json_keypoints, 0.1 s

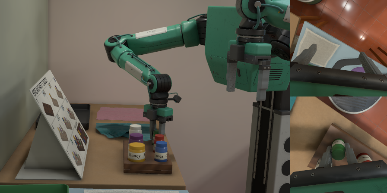R 379 -83 64, 0 0 -100, -36 93 0, 32. L 448 515 356, 0 0 -100, 0 100 0, 110. Base. Camera 1140 1409 547, -42 -89 -19, -91 42 4
{"right": {"points": [379.9, -83.0, 184.0, 388.8, -107.0, 63.9, 370.1, -59.0, 64.0]}, "left": {"points": [447.7, 514.9, 476.3, 447.6, 579.8, 356.3, 447.6, 449.8, 356.4]}, "base": [0.0, 0.0, 0.000]}

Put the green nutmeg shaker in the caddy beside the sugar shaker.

{"right": {"points": [379.8, -82.4, 184.4, 391.2, -112.5, 64.3, 367.7, -52.4, 64.4]}, "left": {"points": [447.7, 515.0, 476.3, 447.6, 580.0, 356.2, 447.6, 450.0, 356.3]}}
